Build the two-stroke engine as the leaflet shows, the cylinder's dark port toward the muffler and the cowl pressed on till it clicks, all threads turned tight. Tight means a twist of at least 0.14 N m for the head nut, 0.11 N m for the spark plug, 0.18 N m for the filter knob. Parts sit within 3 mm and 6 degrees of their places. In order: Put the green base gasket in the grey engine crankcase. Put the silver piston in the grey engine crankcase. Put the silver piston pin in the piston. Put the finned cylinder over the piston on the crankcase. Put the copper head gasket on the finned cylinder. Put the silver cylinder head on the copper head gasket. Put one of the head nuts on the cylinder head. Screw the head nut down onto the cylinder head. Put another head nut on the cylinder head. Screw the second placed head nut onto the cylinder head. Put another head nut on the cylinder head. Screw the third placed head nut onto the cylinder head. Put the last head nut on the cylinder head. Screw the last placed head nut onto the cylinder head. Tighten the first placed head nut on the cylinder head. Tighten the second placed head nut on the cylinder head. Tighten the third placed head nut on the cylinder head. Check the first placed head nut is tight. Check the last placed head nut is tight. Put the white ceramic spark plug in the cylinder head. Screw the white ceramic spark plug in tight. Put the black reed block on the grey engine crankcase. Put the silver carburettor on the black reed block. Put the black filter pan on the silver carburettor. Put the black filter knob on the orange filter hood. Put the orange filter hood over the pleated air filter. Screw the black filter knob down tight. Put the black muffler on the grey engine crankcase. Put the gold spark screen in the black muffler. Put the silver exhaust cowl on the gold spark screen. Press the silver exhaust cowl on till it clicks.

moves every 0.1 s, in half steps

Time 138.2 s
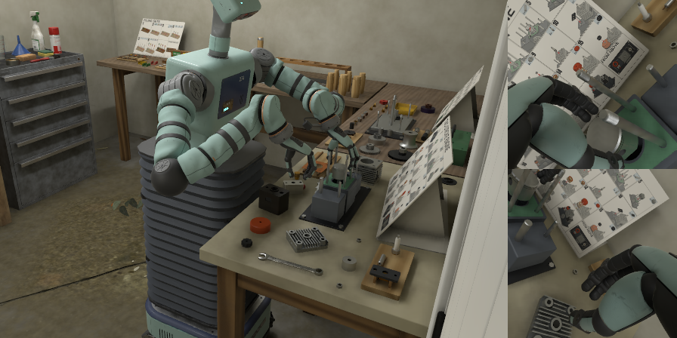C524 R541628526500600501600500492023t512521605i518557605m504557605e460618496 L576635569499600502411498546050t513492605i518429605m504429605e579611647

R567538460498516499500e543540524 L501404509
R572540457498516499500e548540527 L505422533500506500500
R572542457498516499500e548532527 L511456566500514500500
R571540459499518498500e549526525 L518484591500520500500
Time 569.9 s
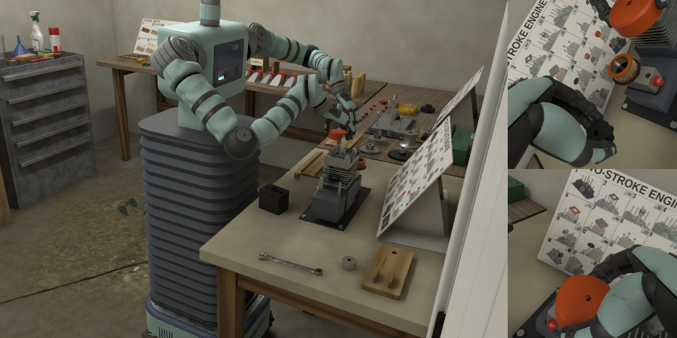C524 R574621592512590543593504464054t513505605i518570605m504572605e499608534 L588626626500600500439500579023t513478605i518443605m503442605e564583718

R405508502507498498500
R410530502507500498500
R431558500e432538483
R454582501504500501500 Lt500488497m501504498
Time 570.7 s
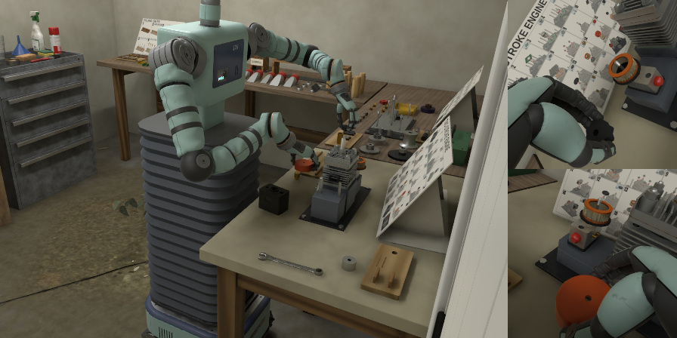C524 R551652593513587547594505465054t513505605i518570605m504572605e471624530 L589626626500600500439500579023t512478605i518443605m504442605e564583718

R473584500e457514504
R477572499502500499500e465512506
R485556500e477510508
R492542500e489506507
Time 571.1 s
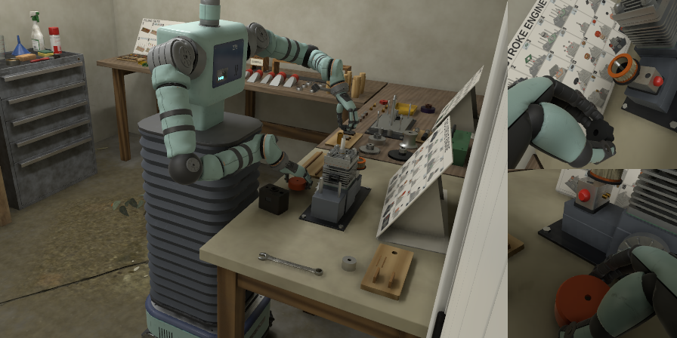C524 R547667594513586549594505466054t514505605i517571605m504572606e463627531 L588626626500600500439500579023t512478605i518443605m504442605e564583718

R496522499
hold
hold
Lt502488497m500504499
hold
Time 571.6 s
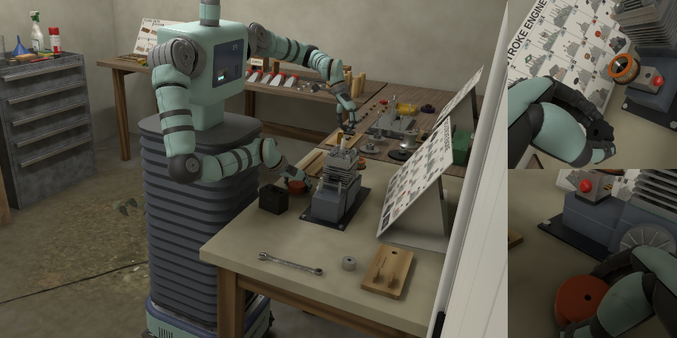C524 R547669593513586549594505465054t514505605i517571605m504572606e462627531 L589626626500600500439500579023t512478605i518443605m503442605e564583718

R498502501498500499500
R498506501496500499500
hold
hold
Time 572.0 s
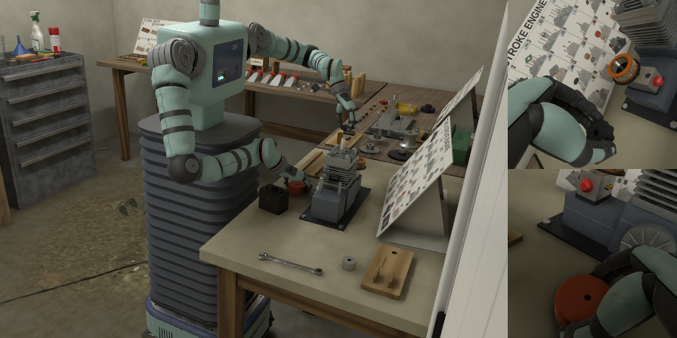C524 R547670593514587547594503465054t514505605i517571605m504572605e462628532 L588626626500600500439500579023t513478605i518443605m503442605e564583718

Rt499514499
hold
R498498499500500500500
hold
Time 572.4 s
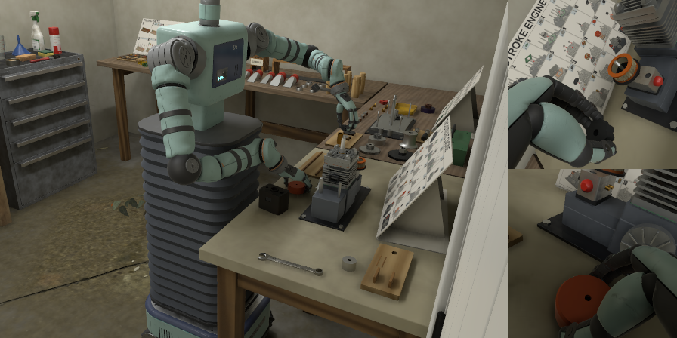C524 R547670593515587547594503465054t513505605i517571605m504572605e462628532 L588626626500600500439500579023t513478605i518443605m503442605e564583718

hold
hold
R498498499
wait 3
Rt501513499
R498500499t500506500i500496500m500498500
R498504501500498500500t500499500i500501500m500501500
hold
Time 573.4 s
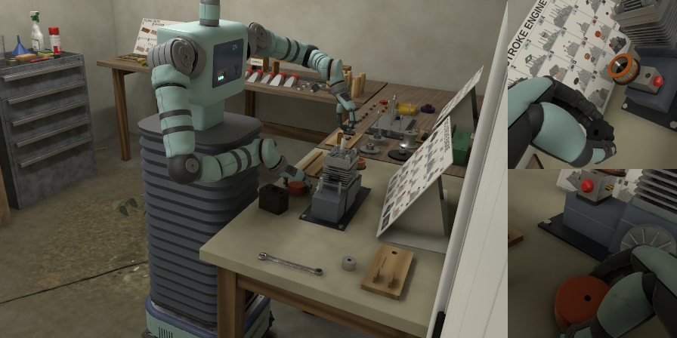C524 R547670593515587547594503466056t513503605i517571605m504572605e462628532 L588626626500600500439500579023t513478605i518443605m503442605e564583718

R498502501501500502500t500499500i500502500m500502500
Rt500499500i500502500m500503501
Rt500497500i500504500m500505501
Rt500494500i500507500m499510501
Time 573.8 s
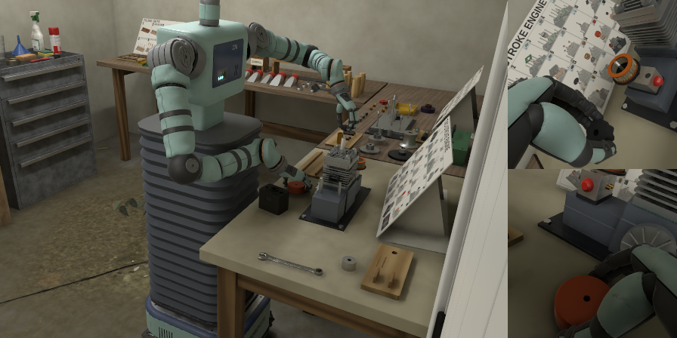C524 R547670593514587547594503466060t513501605i518575605m505573605e462628532 L588626626500600500439500579023t513478605i518443605m503442605e564583718

Rm499511501
Rt500498500i500504500m498512500
Rt500501500m498511500
R498502499499498502500
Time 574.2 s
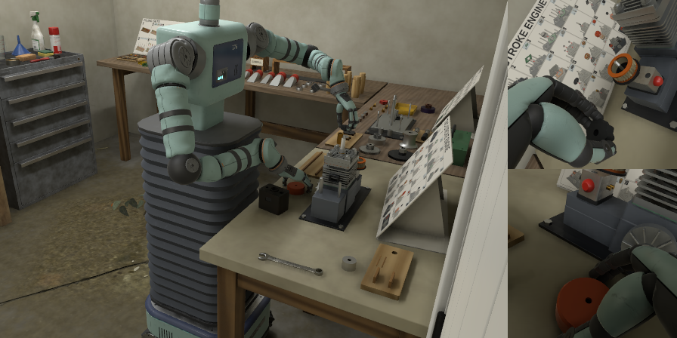C524 R547670594514587547594503466070t513498605i518580605m505580605e462628532 L588626626500600500439500579023t513478605i518443605m503442605e564583718

R498498499491496503500m497508500
R499494502482496505500
R499494504477494506500m497503500
R497494503477494506500m499498500
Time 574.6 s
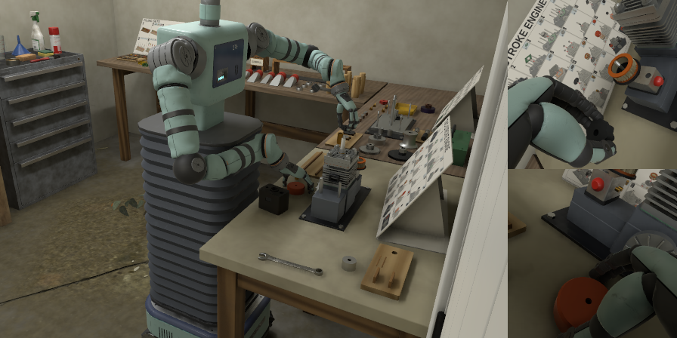C524 R547669594509593535595502469072t513498605i518580605m502587605e465628533 L589626626500600500439500579023t513478605i518443605m503442605e564583718

R497494503475494505500m501494500
R496496505474492504500m502494500
R497496503475492505500
R497496503475494505500e526500516
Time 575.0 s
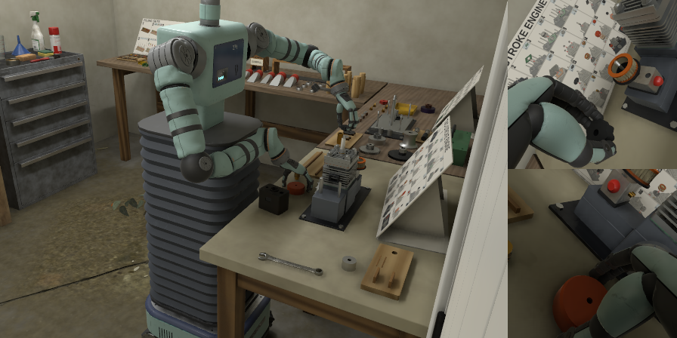C524 R546669594504598517597500474069t513499605i518580605m503581605e470628537 L588626626500600500439500579023t513478605i518443605m503442605e564583718

R499496504475494505500
R497496503477494506500
R497496503484496504500
R498496501489498503500
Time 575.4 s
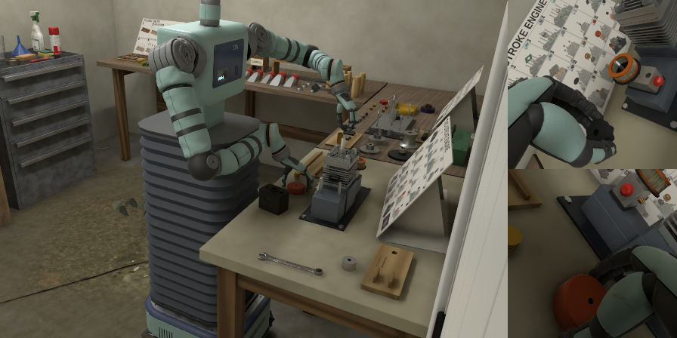C524 R546669594500600502598500478069t513499605i518580605m503581605e474629541 L589626626500600500439500579023t513478605i518443605m503442605e564583718

hold
R498496499498500499500
hold
hold
R498498499500498500500t500503500i500498500m500497500
